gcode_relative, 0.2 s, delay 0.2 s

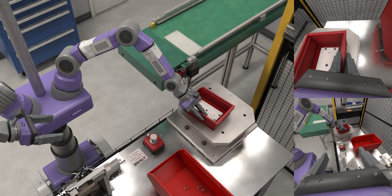R 408 -84 483, 17 87 -46, 99 -13 11, 94. L 567 540 179, 68 26 -68, 6 -95 -31, 18. Camera 1116 -208 1378, -51 39 -76, 63 78 -3

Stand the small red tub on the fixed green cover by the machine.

T2 G91 G1 X0.5 Y-4.8 Z24.8 A0.0 B0.0 C0.0 S0.0
